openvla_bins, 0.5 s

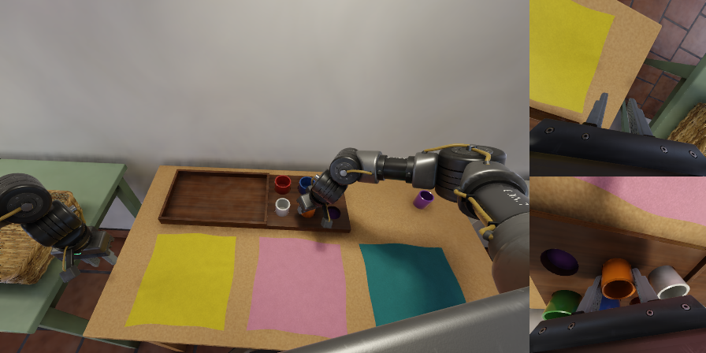R 151 109 845, -12 39 91, -93 29 -24, 50. L -438 230 660, 0 64 77, -99 10 -8, 35. Base. Head -12 50. Camera 1545, 0 -64 -77

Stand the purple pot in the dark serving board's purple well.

128 124 123 128 128 128 143 128 128 128 128 128 128 81 128 128 128 128 128
